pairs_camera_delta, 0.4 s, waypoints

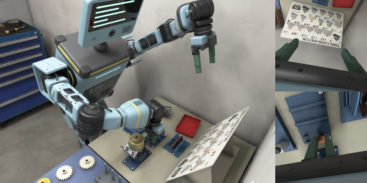R 74 251 1045, -3 82 57, 74 40 -54, 18. L 272 -107 801, 21 91 37, 67 -41 62, 110. Base. Camera 833, 3 -82 -57

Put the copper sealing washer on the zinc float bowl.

R: position x=-40 y=-66 z=-101 rotation rx=+0.0 ry=-0.1 rz=+0.0 grip=-18 | L: position x=+0 y=+0 z=+0 | base forward=+0 left=+0 turn_left=+0.0
